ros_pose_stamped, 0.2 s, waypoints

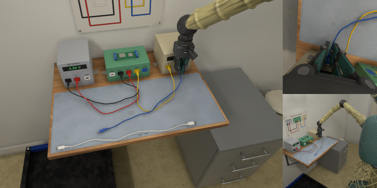R 702 -626 58, -2 1 -100, 54 84 0, 10. Camera 289 66 755, 46 -48 -75, -71 -70 1
pose: {position: {x: 0.7020, y: -0.6259, z: 0.0578}, orientation: {x: -0.284, y: -0.959, z: -0.002, w: 0.009}}
gripper: {position: 0.0104}

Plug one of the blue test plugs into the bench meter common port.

pose: {position: {x: 0.7035, y: -0.6266, z: 0.0580}, orientation: {x: -0.284, y: -0.959, z: 0.000, w: 0.003}}
gripper: {position: 0.0000}
